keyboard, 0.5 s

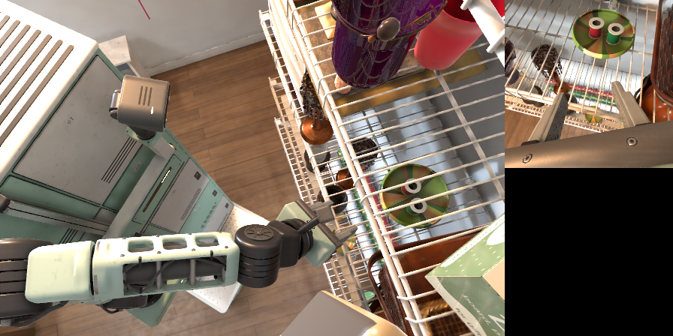R 85 705 111, 65 67 35, 61 -19 -77, 57. Camera 1124, -12 95 30, 99 12 0

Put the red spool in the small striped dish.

> d90 w39 i1 q2 l2
